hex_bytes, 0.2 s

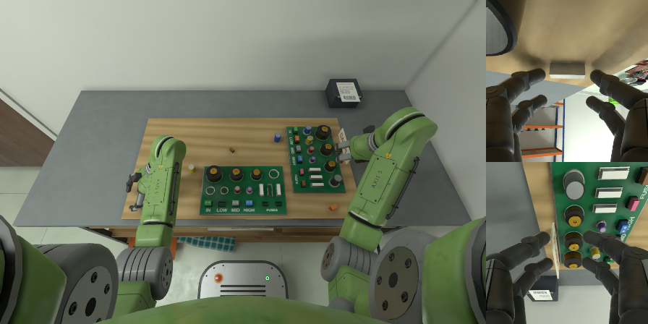R 340 600 369, 0 94 34, -100 0 -1, 37, tips 18 -27 146, 18 26 146, -18 26 147, -18 -26 147. L -361 706 265, -61 74 -27, 40 -1 -92, 51, tips 19 34 146, 18 -33 147, -18 -33 147, -18 33 146. Base. Head 0 60. Camera 745, 0 87 50, 100 0 0

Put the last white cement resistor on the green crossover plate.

800800800800800800B4C800800800800800800800800800800800800801807804800800800B6880078580380086F800800870800800783800800800800800800
